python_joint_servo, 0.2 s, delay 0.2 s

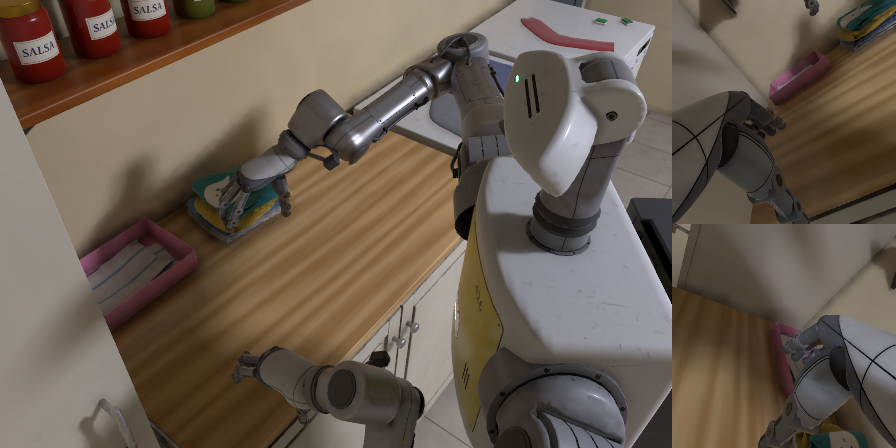R joints -11 89 -1 144 54 -45 37, 472 -351 185, 14 6 -99, 89 43 15, 101, tips 9 -7 134, 25 110 136, 7 110 136, -12 110 132. L joints 24 23 -74 141 -16 -91 54, 398 -33 90, 27 -15 -95, -82 48 -31, 104, tips 9 10 133, 25 -110 136, 6 -112 136, -11 -113 132. Torso joints 767. Base. Camera 267 475 915, 5 -74 -67, -100 -6 0
right.servo_j([-0.187, 1.546, -0.022, 2.511, 0.937, -0.779, 0.646])
right.gripper.move(0.101)
right.move_thumb(0.009, -0.007, 0.134)
right.move_index(0.025, 0.110, 0.136)
right.move_middle(0.007, 0.110, 0.136)
right.move_ring(-0.012, 0.110, 0.132)
left.servo_j([0.417, 0.393, -1.285, 2.462, -0.285, -1.595, 0.941])
left.gripper.move(0.104)
left.move_thumb(0.009, 0.010, 0.133)
left.move_index(0.025, -0.110, 0.136)
left.move_middle(0.006, -0.112, 0.136)
left.move_ring(-0.011, -0.113, 0.132)
torso.move(0.767)
base.move(0.000, 0.000, 0.000)

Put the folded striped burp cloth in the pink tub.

right.servo_j([-0.413, 1.829, -0.010, 2.494, 0.680, -0.476, 0.964])
right.gripper.move(0.103)
right.move_thumb(0.009, -0.010, 0.133)
right.move_index(0.025, 0.113, 0.135)
right.move_middle(0.007, 0.113, 0.135)
right.move_ring(-0.012, 0.113, 0.131)
left.servo_j([0.418, 0.390, -1.286, 2.460, -0.286, -1.597, 0.941])
left.move_thumb(0.009, 0.011, 0.134)
left.move_index(0.025, -0.112, 0.135)
left.move_middle(0.006, -0.113, 0.135)
left.move_ring(-0.011, -0.114, 0.132)
